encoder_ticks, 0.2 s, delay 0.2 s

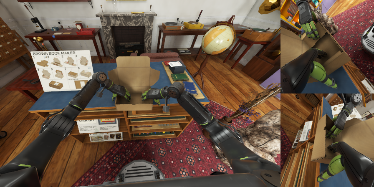R joints 34 33 -35 108 52 -71 -26, 491 -107 884, 25 -4 -97, 41 91 7, 96, tips 15 -12 123, 21 106 124, 4 107 125, -12 104 122, -28 104 102. L joints 52 21 -42 70 74 -84 -66, 543 105 859, 9 5 -99, 7 100 6, 96, tips 15 12 123, 21 -106 124, 4 -106 125, -13 -107 121, -28 -104 102. Torso joints 419. Base. Head -4 47. Camera 99 -5 1393, 68 -5 -73, -7 -100 0
2431,2418,1644,3281,2644,1242,1755,96,15,-12,123,21,106,124,4,107,125,-12,104,122,-28,104,102,2641,2290,1575,2846,2888,1089,1298,96,15,12,123,21,-106,124,4,-106,125,-13,-107,121,-28,-104,102,419,0,0,2048,2003,2582

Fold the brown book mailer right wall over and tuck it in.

2454,2414,1643,3236,2698,1238,1702,95,15,-8,124,21,97,125,4,107,125,-12,105,122,-28,101,104,2643,2283,1557,2834,2868,1086,1304,96,15,13,123,21,-105,124,4,-105,127,-13,-107,121,-28,-104,102,418,0,0,2048,2004,2582
